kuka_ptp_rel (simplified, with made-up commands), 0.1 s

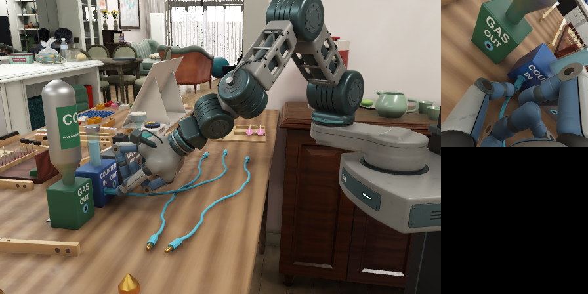R joints 48 -84 41 101 38 2 129, 708 11 47, 73 -23 -64, -29 -96 1, 18, tips 0 -14 157, 21 0 125, 0 24 157, 23 0 99. Torso joints 519. Base. Camera 616 820 380, -14 -95 -29, -99 15 0

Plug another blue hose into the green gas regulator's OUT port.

PTP_REL {A1 1.11, A2 -1.53, A3 -2.07, A4 2.13, A5 -1.16, A6 -0.97, A7 -1.13}
